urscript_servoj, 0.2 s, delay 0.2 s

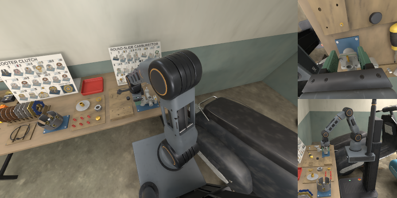R joints -16 16 120 0 44 -73, 429 104 82, 0 0 -100, 100 -3 0, 54. Torso joints 459. Base. Head -17 54. Camera 11 146 650, 57 -17 -80, -29 -96 0
servoj([-0.2708, 0.2833, 2.0858, 0.0066, 0.7740, -1.2793])
rq_move(108)
set_torso([0.459])
set_base([0.000, 0.000, 0.0000])
set_head([-0.2949, 0.9346])

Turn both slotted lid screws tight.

servoj([-0.1371, 0.2272, 2.1633, 0.0125, 0.7491, -1.4160])
